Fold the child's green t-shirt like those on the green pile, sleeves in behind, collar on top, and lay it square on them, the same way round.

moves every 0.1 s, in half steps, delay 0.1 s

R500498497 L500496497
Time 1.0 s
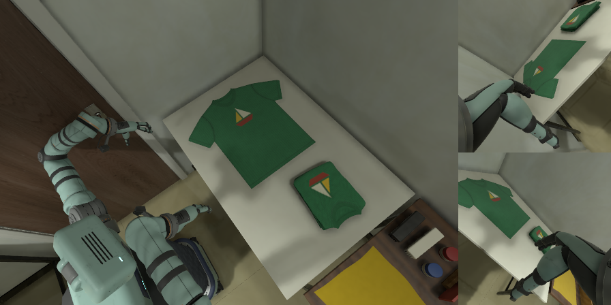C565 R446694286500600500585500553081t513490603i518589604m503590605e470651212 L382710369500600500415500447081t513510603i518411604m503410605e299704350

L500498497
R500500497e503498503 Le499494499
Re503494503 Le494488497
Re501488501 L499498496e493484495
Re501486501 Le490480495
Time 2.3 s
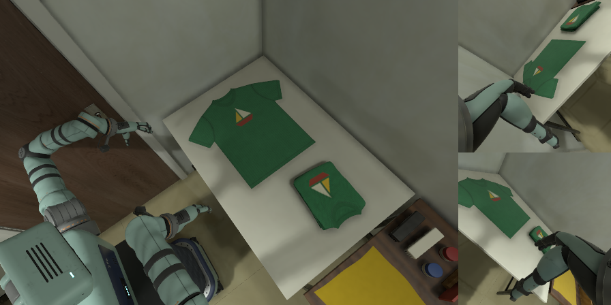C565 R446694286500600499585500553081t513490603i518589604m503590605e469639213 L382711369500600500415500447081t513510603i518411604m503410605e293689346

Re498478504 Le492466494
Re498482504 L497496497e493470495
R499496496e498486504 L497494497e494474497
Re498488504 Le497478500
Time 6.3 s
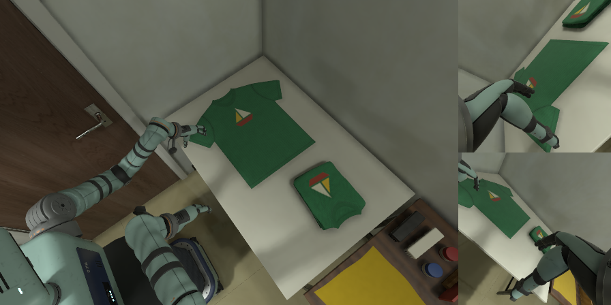C565 R446694286500600500584500553081t513490603i518589604m503590605e468633214 L432735375500600500416500446081t513510603i518411604m503410605e357731337

R493502501504502507500
R483510508506506519500e506512503
R471516513509510530500e507516505
R460520518513514540500e511526506
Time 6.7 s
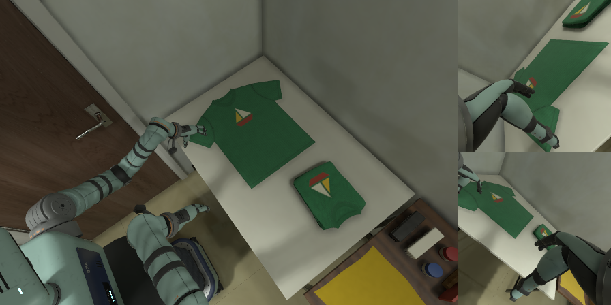C565 R441696288486599504586510550081t513490603i518589604m503590605e469635215 L432735375500600500416500446081t513510603i518411604m503410605e357731337

R448520526515520554500e517538506
R438516533516526567500e518546508
R431510537517536580500e518548505
R425496542515546593500e521556502
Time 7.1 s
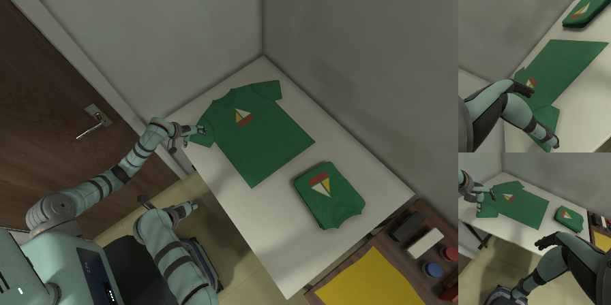C565 R427700297444579523581547535081t513490603i518589604m503590605e473644216 L432735375500600500416500446081t513510603i518411604m503410605e357731337

R426478549511554607500e521566502
R438460557505562621500e520572501
R461442564498570633500e517580501
R492430570491574644500e516586496
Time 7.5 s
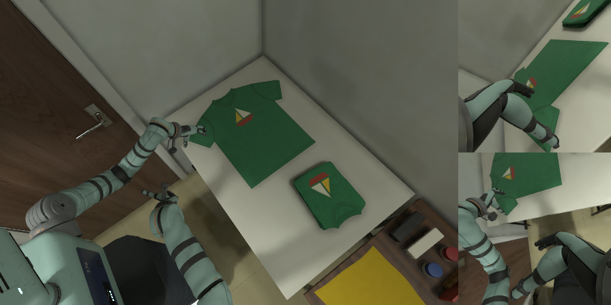C565 R412690311421512560522597510081t513490603i518589604m503590605e476658217 L432735375500600500416500446081t513510603i518411604m503410605e357731337

R531426572484578656500e512592492
R575432570476578666500e507596490
R618452563475576673500
R655484550477576679500
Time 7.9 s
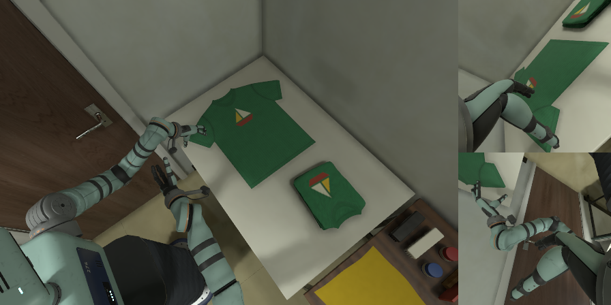C565 R430675329493465593418555515081t513490603i518589604m503590605e478677216 L432735375500600500416500446081t513510603i518411604m503410605e357731337

R674518532483572682500e488600484
R668548511491568679500e481600488
R645566492502564673500e476590495
R616578478509564655500e472578502
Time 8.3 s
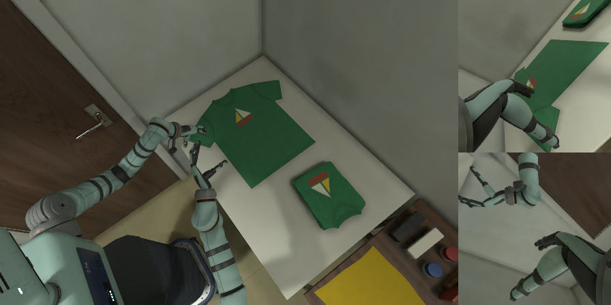C565 R468686332559519579442442557081t513490603i518589604m503590605e475696213 L432735375500600500416500446081t513510603i518411604m503410605e357731337

R596580468509566633500e470566509
R582584462501566610500e470554514
R565590456491562590500e471542519
R546590452479556574500e472530520
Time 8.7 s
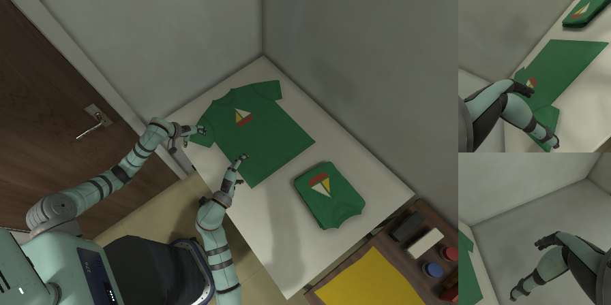C565 R487707324551570550536430562081t513490603i518589604m503590605e469708215 L432735375500600500416500446081t513510603i518411604m503410605e357731337

R526586449469546564500e475524520
R506578448468536557500e477520519
R491568452468528548500e481518518
R482556457470520541500e482514516
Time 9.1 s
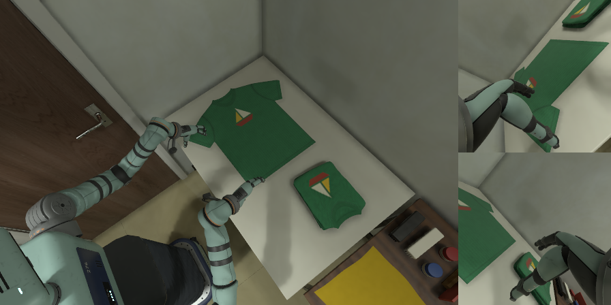C565 R489724314527594523574465558081t513490603i518589604m503590605e465712218 L432735375500600500416500446081t513510603i518411604m503410605e357731337

R479544462475514534500e485512514
R481530468479508527500
R484522477484504521500
R488512484490504512500
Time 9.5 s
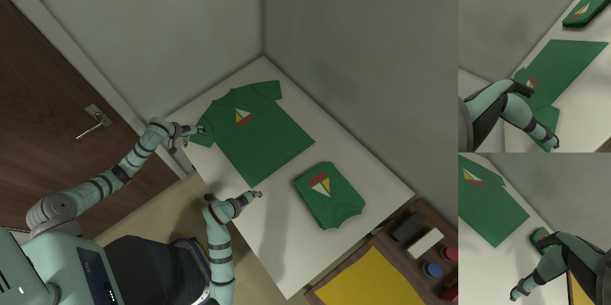C565 R484735305503600502584496554081t513490603i518589604m503590605e461716220 L432735375500600500416500446081t513510603i518411604m503410605e357731337

R493504490494502505500
hold
hold
hold
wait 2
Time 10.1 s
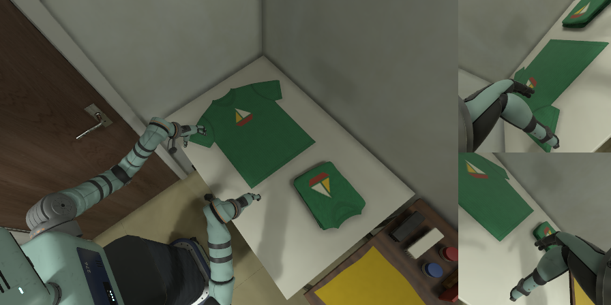C565 R483736304500600500585500553081t513490603i518589604m503590605e460716221 L432735375500600500416500446081t513510603i518411604m503410605e357731337

R499494496
hold
R499494496
hold
hold
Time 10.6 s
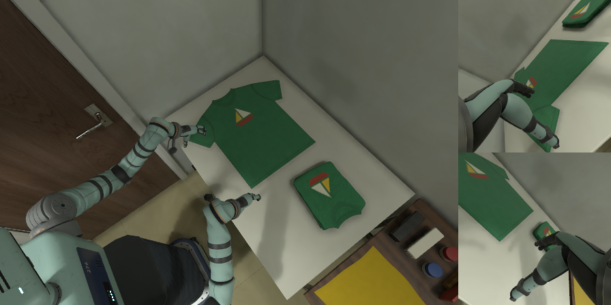C565 R483735304500600500585500553081t513490603i518589604m503590605e460716221 L432735375500600500416500446081t513510603i518411604m503410605e357731337

B501500500
B507503500
R500498497 B517507500
B527511500
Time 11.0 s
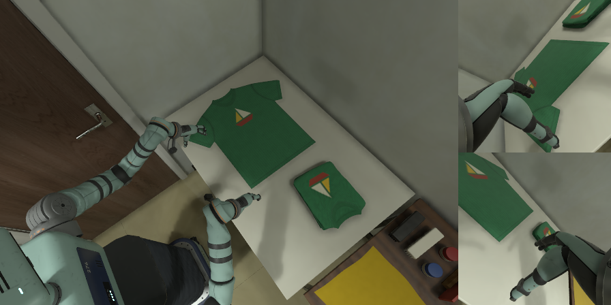C565 R484734305501600500585499553081t513490603i518589604m503590605e463716224 L433734376500600501416501446081t513510603i518411604m503410605e359731340

B536514500
B544518500
B551521500
B555522500
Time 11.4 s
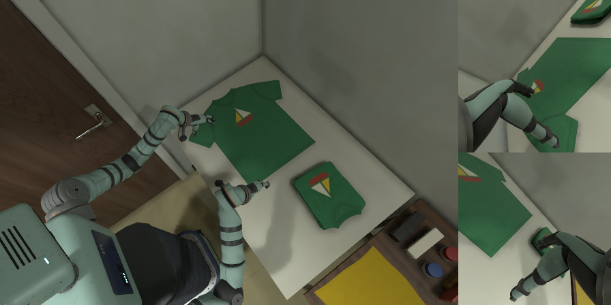C565 R494735318500600500585500553081t513490603i518589604m503590605e471716235 L443735389500600500416500446081t513510603i518411604m503410605e368731351

B558523500
B560524500
B559524499
B556523499
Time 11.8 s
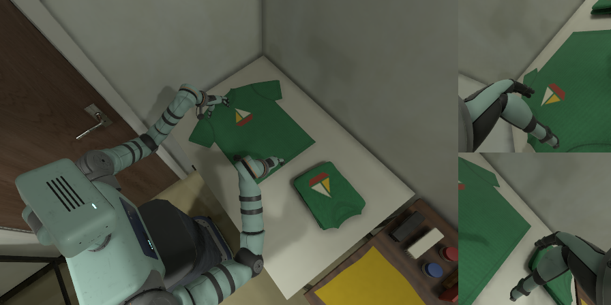C565 R512735344500600500585500553081t513490603i518589604m503590605e491716263 L461735415500600500416500446081t513510603i518411604m503410605e388731380

B552521500
B546518500
B538515500
B529512500
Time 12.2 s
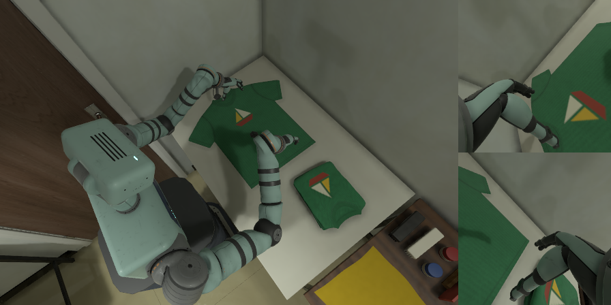C565 R526736364500600499585500553081t513490603i518589604m503590605e504716281 L475736435500600500416500446081t513510603i518411604m503410605e401731398

B520508500
B509503500
hold
hold
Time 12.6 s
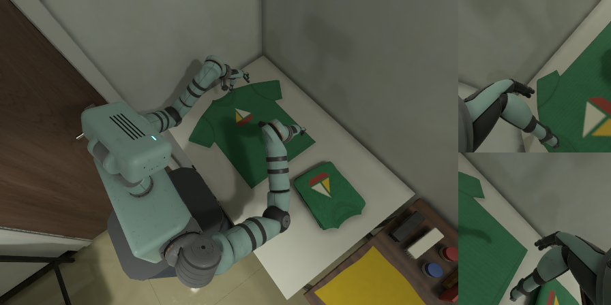C565 R531736370500600499585500553081t513490603i518589604m503590605e508716286 L480736441500600500416500446081t513510603i518411604m503410605e404731402

hold
hold
hold
hold
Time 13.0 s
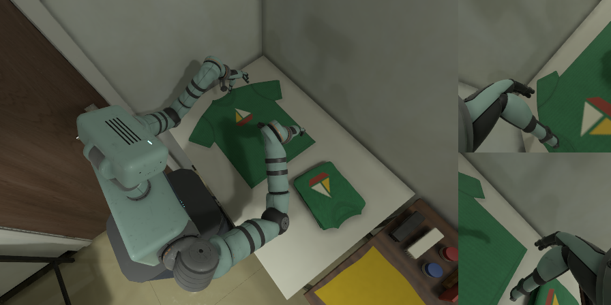C565 R530735369500600500585500553081t513490603i518589604m503590605e508716286 L480735440500600500416500446081t513510603i518411604m503410605e404731402

hold
hold
E498504
E491524
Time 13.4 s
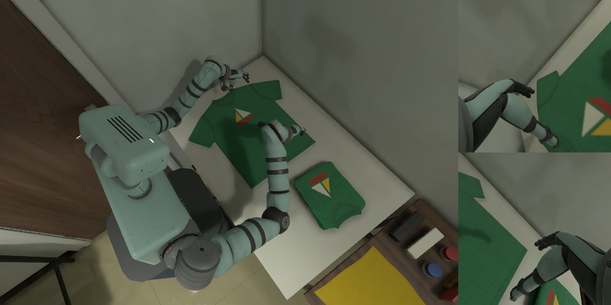C565 R530735369500600500585500553081t513490603i518589604m503590605e508716286 L480735440500600500416500446081t513510603i518411604m503410605e404731402

E480552
E471577
E468583
E474568
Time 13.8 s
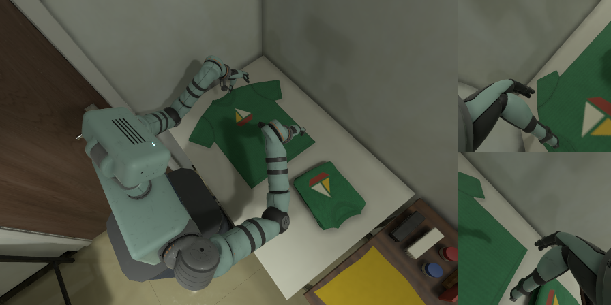C565 R531735369500600500585500553081t513490603i518589604m503590605e508716286 L480735441500600500416500446081t513510603i518411604m503410605e404731402

hold
hold
hold
hold
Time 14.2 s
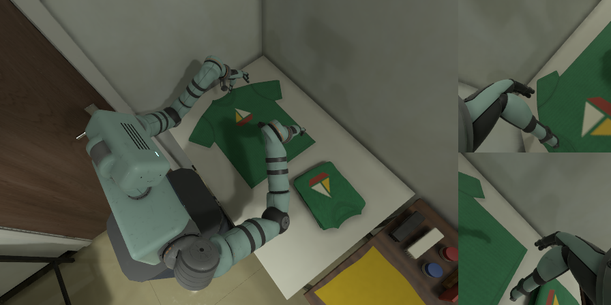C565 R530735369500600500585500553081t513490603i518589604m503590605e508716286 L480735440500600500416500446081t513510603i518411604m503410605e404731402

L500496497
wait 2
R503504500t500505501i500495501m500495500 L500504503t500495501i500505501m500505500
R507512501t500510501i500490501m500489500 L501512508t500490501i500510501m500511500
R509518502500498500500t500511501i500488501m500488500 L501516511t500489501i500512501m500512500
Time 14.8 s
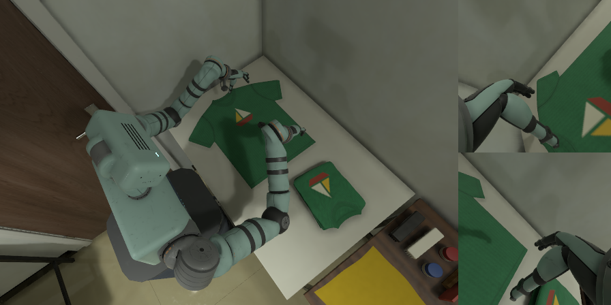C565 R531736369500600500585500553081t513492604i518586605m503587605e508716286 L480736441500600500416500446081t513508604i518414605m503413605e404731402

R509520502t500512500i500488500m500488500 L502520514500498500500t500488500i500511500m500512500
R512522501t500512500i500489500m500488500 L503522515t500489500i500511500m500512500
R512524501t500505500i500498500m500498500 L504524518t500495500i500503500m500502500
R513526503500498500500t501525497i500485499m500491499 L504526518t501475497i500516499m500509499
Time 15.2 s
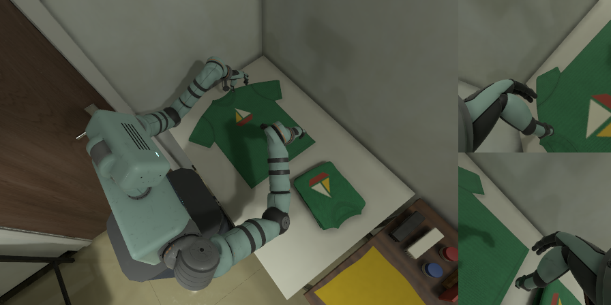C565 R534742370500600499584500554051t513507605i518571606m503571605e508716285 L481742445500600500416500446052t513493605i518429606m504429605e403731402

R512528504t500503500i500497500m500496500 L502526520501498498500t500496500i500503500m500503500
R512530504503498500500t501519497i500487498m500491499 L502528520t501481497i500513498m500510499
R513530503503498500500t499492500i500504500m500501500 L504530521500498500500t499508500i500496500m500500501
R513528503500498500500m500502500 L504528521i500495500m500498500
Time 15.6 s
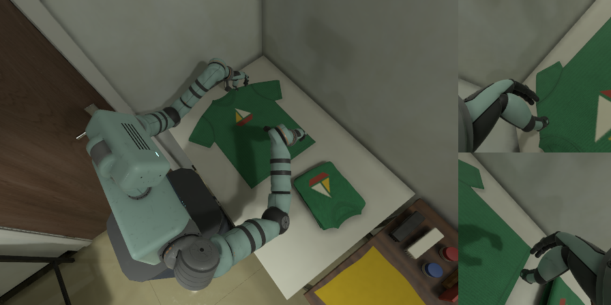C565 R537749372500600500583500555028t513522604i518561605m504565605e508717285 L482749450500600500417500445028t513478604i518439605m504436605e403731402

R515528504500498500500 L502526520502498501500
R515526504 L502526520
R513524503 L504524518501498498500
R510524503502498501500 L503522515
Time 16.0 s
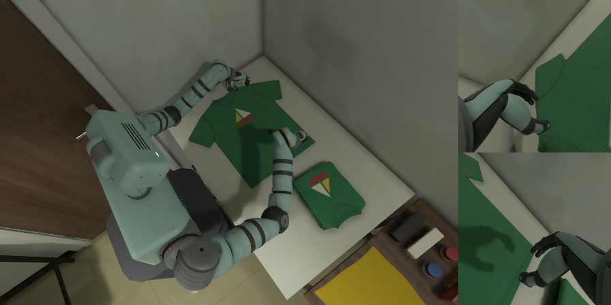C565 R540756373500600500583500556043t512512604i518567605m503568605e507716287 L483756455500600500417500444043t512488604i518433605m504432605e404730403

R510522500 L502520514
R508518499 L501516511
R507514501 L501512508500498500500
L501504506
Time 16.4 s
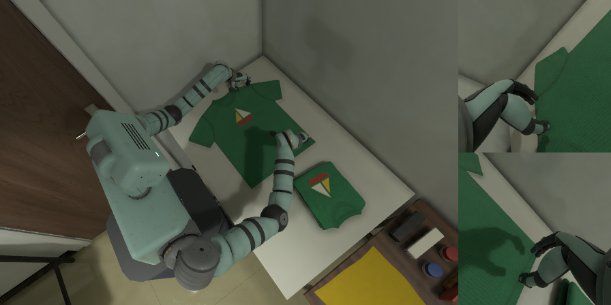C565 R542761374500600500582500557044t512511604i518567605m503568605e506716288 L483761459500600500418500443044t512489604i518432605m504432605e405729404

L500498500
hold
hold
R498502499 L499500494
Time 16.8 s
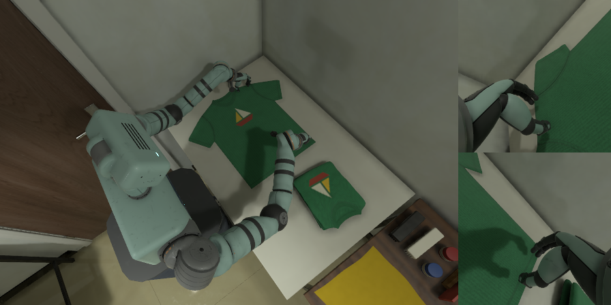C565 R543762374500600500582500557044t512511604i518567605m503568605e506716288 L483762459500600500418500443044t512489604i518432605m504432605e406729404

R498508499 L501506496
R497510498501498498500 L502510494
R497510498 L502510494
R498512499 L501510493
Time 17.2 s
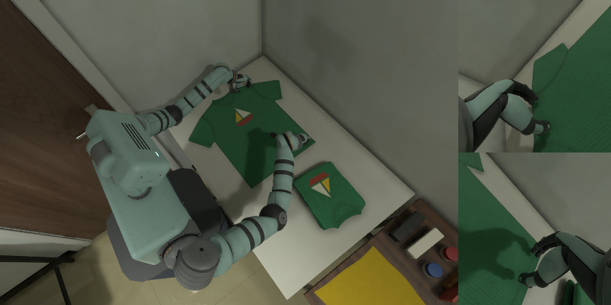C565 R542765375500600500582499558044t512511604i518567605m503568605e506717288 L484765459500600500418500443044t512489604i518432605m504432605e406730403

R498512499 L501510493
R497508498 L502510494
R497506498 L502506494502500501500
R500504497 L501502496
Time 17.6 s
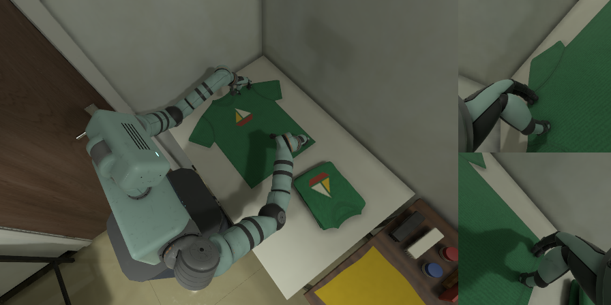C565 R542767375500600500582499558044t512511604i518567605m503568605e505718288 L484767458500600500418500443044t512489604i518433605m504432605e406731402

hold
Rt501500501
Lt501500500
Rm500500501 Lt501500501m500501501
R500502497t501499500 L500502497
R500504497t501501500i500499500m500498500 L500504497t501499500i500502500m500502500
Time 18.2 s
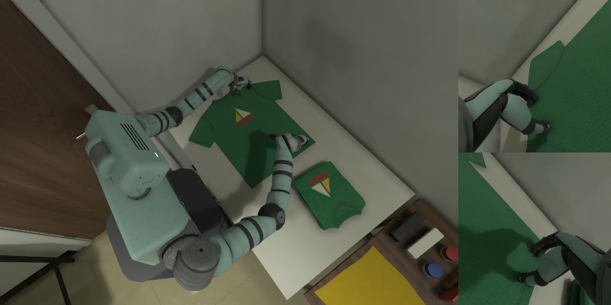C565 R542767375500600501582499558043t512511605i518567605m504567605e505717289 L484767458500600501418500443044t512489605i518432605m503432605e406730402

Rt501512498i500492499m500496499 Lt501486498i500509499m500504499
Rt502524495i500485497m500492498 Lt502473493i500517497m500509498
Rt503530492i499481496m500490498 Lt503467490i499522495m500512498
Rt502520494i499487497 Lt502478492i499515496
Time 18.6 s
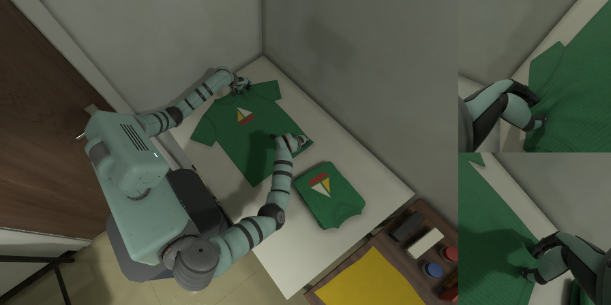C565 R542768375500600501582499558013t514531601i517554603m504560603e505717289 L484768458500600500418500443009t514466600i517448603m504441603e406731402

Rt500504499i500497500m500498500 Lt501496499i500503499m500502500
Rt499487504i501507502m500504502 Lt499512504i501493502m500495502
Rt498480505i501512503m500507503 Lt499522506i501487503m500492503
Rt499480504i500512502m500507502 Lt498522505i501487503m500492503
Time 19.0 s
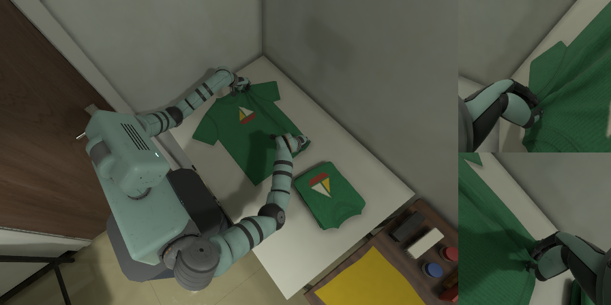C565 R542768375501600501582499558014t514530602i518554604m504558604e505718289 L484768458500600500418500443011t514468601i517447603m504443603e406731402

Rt499483502i500511501m500507501 Lt499516502i500488502m500492502
Rt499487501i500508501m500505501 Lt499510501i500491501m500494501
Ri500505500 Lt500507500
Rt500493500 Lm500496500
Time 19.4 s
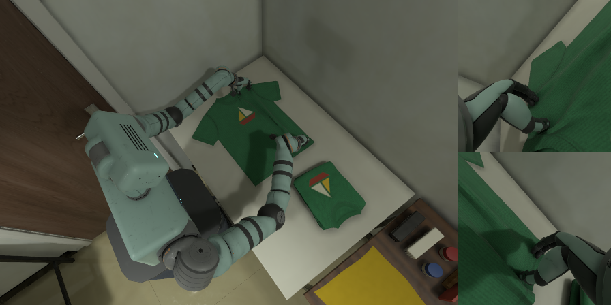C565 R542767375500600501582499558040t512513605i518566606m504565605e505717289 L484767458500600501418500443038t512486604i518435605m504435605e406730402

hold
Rt500501500i500499500m500499500 Lt500499500i501500500m500501500
Rt501511499i500494500m500497500 Lt502481497i500512498m500506499
Rt503533490i500479495m500489497 Lt504460485i499526492m500514496
Rt506549475i499467488m500482494 Lt507449470i499536484m500520493
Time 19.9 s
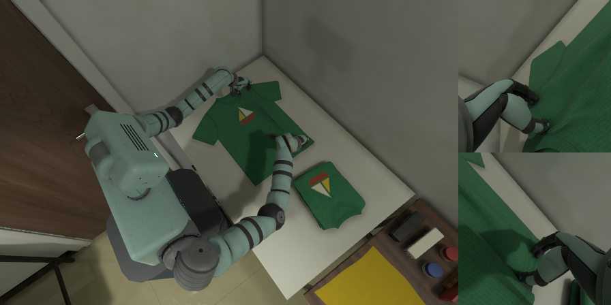C565 R542767375500600501582499558033t513517604i518563605m504563605e505717289 L484768458500600501418500443026t513478603i518442605m504438604e406731402

Rt506543473i499469486m500481493 Lt505466479i499525488m500516495
Rt503522487i498482492m500488497 Lt503478488i500519492m500508499
Rt503515493i497484494m500493499 Lt502483492i500516494
Rt503512495i498486495m501495499 Lt501486494i500514495m501504500
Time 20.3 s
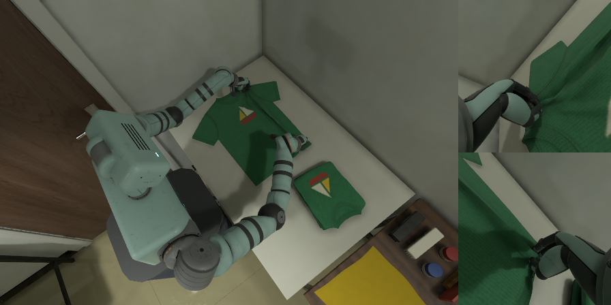C565 R542768375500600501582499558000t513541598i519551603m503550602e505718289 L484768458500600500418500443001t514463600i517450603m503449602e406731402

R500500497t502504499i498491497m501499500 Lt500493497i499509497m500501500
Rt500489504i498502500m501506501 Lt498507502i498498500m500495501
Rt499478506i499509502m500510503 Lt498518504i499490502m500491502
Rt499477506i500510502m500511503 Lt498519504i500489502m500491502
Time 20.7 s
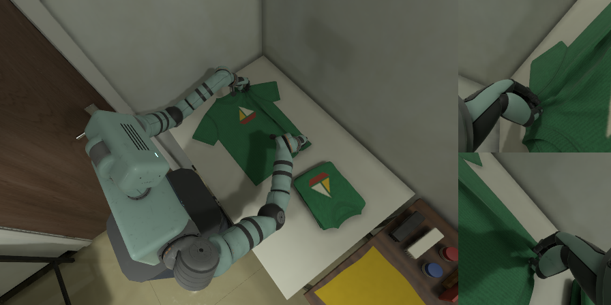C565 R542768375500600501582499558003t513536600i518551603m504552603e505718289 L484768458500600500418500443005t514466601i518450603m503447603e406731402

Rt499480503i500511502m500509502 Lt499518503i500488502m500491502
Rt500485501i500509501m500507501 Lt499513501i500490501
Rt500488501m500505501 Lm500495501
Rt500492500 Lt500506500
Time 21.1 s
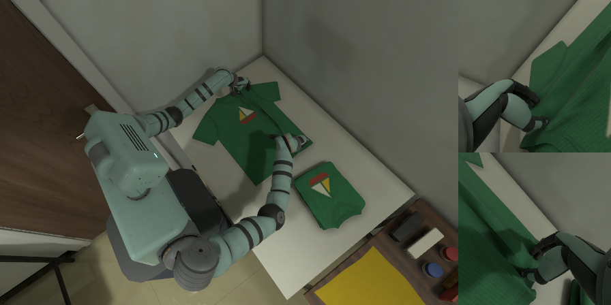C565 R542767375501600501582499558034t513516604i518562605m504562605e505717289 L484767458500600500418500443033t512484605i518439605m503439605e406730402

Rt501508499i500496499m500499499 Lt501492499i500502500m500501500
Rt503531491i500482495m500491497 Lt503471492i500516496m500509498
Rt506548478i499470489m500484495 Lt506454478i499529489m500516494
Rt508547468i499468484m500482493 Lt507454469i499532484m501519493
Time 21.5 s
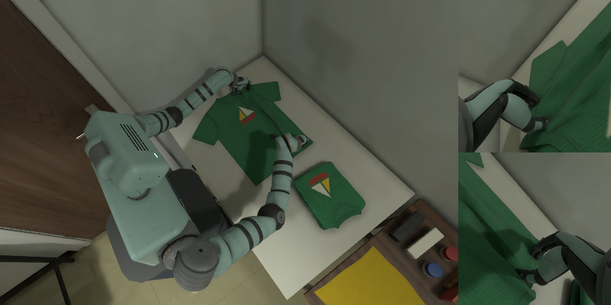C565 R542768375500600500582499558011t514531601i518552603m504557603e505718289 L484768458500600500418500443011t514468601i518447603m503443604e406731402

Rt504529481i498479490m500488496 Lt504472481i498522489m501512496
Rt503523486i496482492m501493498 Lt503476486i497519492m500508498
Rt503518491i498484494m501495500 Lt502481491i499516494m500506499
Rt503515492i498485494m501496499 Lt502484492i499515494m500505498
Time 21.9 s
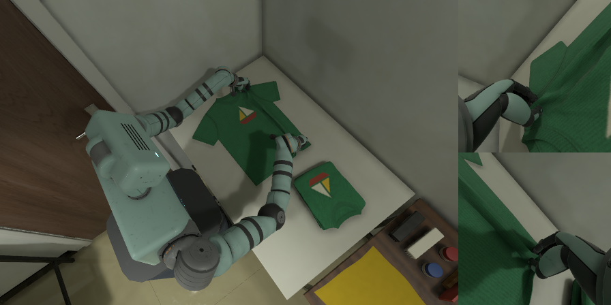C565 R542768375500600501582499558000t514540599i520550603m504549602e505718289 L484768458500600500418500443000t515462600i518449604m504450603e406731402

Rt500503499i498494498m500501501 Lt499496499i498507498m500501500
Rt500487504i500503501m500506502 Lt498511503i498497501m499495501
Rt499482505i500507502m500508503 Lt498516504i499494502m499494502
Rt500481504i500508502m500508502 Lt498517504i500492502m500493502
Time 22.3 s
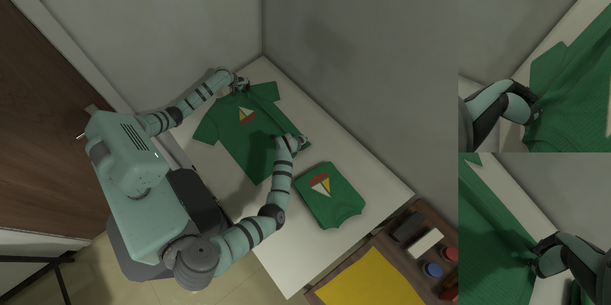C565 R542768375500600501582499558001t513537601i518550604m504551603e505718289 L484768458500600500418500443002t514464601i518450604m504448604e406731402

Rt500485502i500508502m500507502 Lt499514503i500491502m500494502
Rt500488501i500506501m500506501 Lt499511501
Rt500491501i499505501 Li500494501m500497501
hold
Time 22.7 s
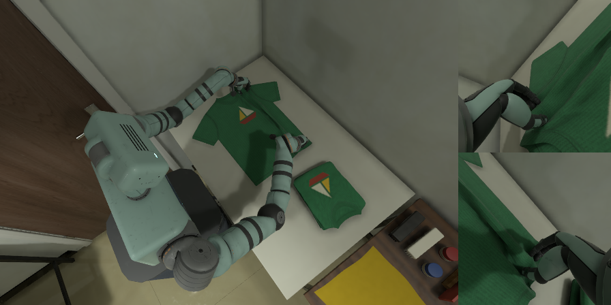C565 R542767375501600501582499558025t513520604i518557605m504558605e505717289 L484767458500600500418500443024t512480605i517443605m503442605e406730402

Rt500501500i499500500m500501500 Lt500503500
Rt501517496i500490497m500495498 Lt500501500
Rt503532489i500480493m500490497 Lt501490498i500506498m500503499
Rt505541479i500473488m500485495 Lt503476494i500515496m500507498
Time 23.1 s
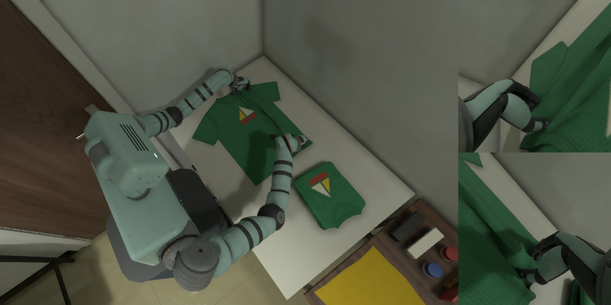C565 R542768375500600501582499558017t513526603i517553604m504557604e505717289 L484767458500600501418500443028t512483605i517442606m504442605e406730402

Rt504527485i499482491 Lt504465486i499523492m500512496
Rt502518492i500487495m500495499 Lt504470486i499519492m500511496
Rt502512495i500490497m500498500 Lt502481491i500514494m500507498
Rt500510497i498491498m500499501 Lt502485494i501511496m500503499
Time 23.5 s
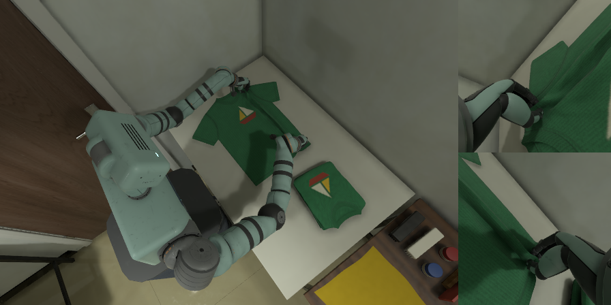C565 R542768375500600501582499558000t514537601i519548603m503548602e505718289 L484768458500600500418500443001t513466601i515452603m503452602e406731402

Rt500506499i498493499 Lt501491497i501508498m500502500
Rt500503500i499495499m500500501 Lt500495499i499506499m500501501
Rt500501500i499496499 Lt500498500i500504500
Rt500500501i500497500 Lt499499501i500503500
Rt500499501i500498500m500501501 Lt499500501i500502500
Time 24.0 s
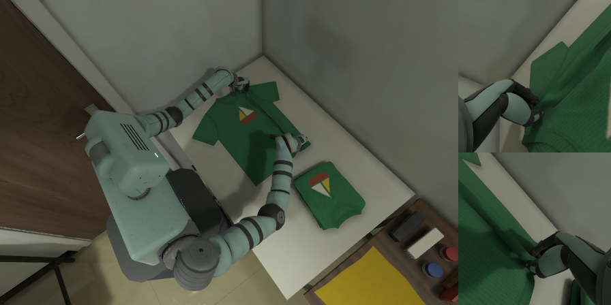C565 R542768375501600501582499558001t513534603i518547605m503548604e505717289 L484768458500600500418500443002t514467603i518453604m503452604e406730402

Rt500498501i500499500 Lt499501501m500500501
Rm500500501 Li500501500
hold
Lt500501500
Rt500498500i500501500m500501500 Lt499502500i500499500
Rt500496501i500503501m500502501 Lt499503501i500497501m500498501
Rt499495501i500504501m500503501 Lt499504501i500496501m500497501
Rt500498501i500500501m500499501 Lt500501501i500500501m500501501
Rt500502501i500497501m500496501 Lt500497501i500503501m500504501
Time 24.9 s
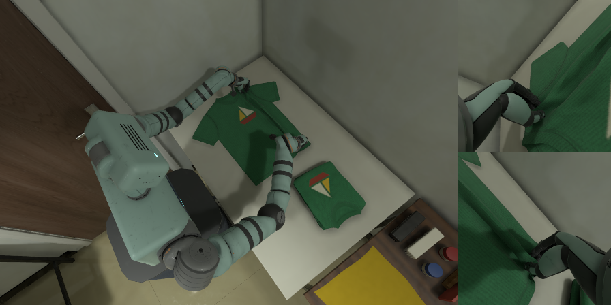C565 R542768375501600501582499558005t513531604i518548605m503549605e505717289 L484767458500600500418500443005t513470604i518453605m503451605e406730402

Li500504500
Rt500504500i500495500m500495500 Lt500495500i500505500m500505500
Rt500505500i500494499m500494500 Lt500493500i500506499m500506500
Rt500506500i500493499m500494500 Lt500498499i500507498m500506499
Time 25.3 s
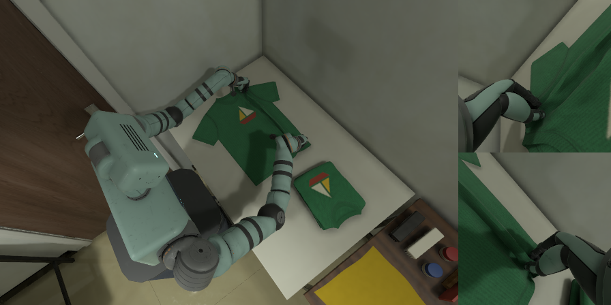C565 R542767375501600501582499558000t513532605i518545606m503544606e505717289 L484767458500600501418500443001t513469606i518455606m503456606e406730402

Rt500502499i500498499 Lt500495499i500504499m500503499
Rt502524490i498484493m501491495 Lt502474489i498517493m501509495
Rt506543473i496471483m502484490 Lt506455472i496529482m502516490
Rt510554453i494462470m503479485 Lt511446452i495538470m503521485
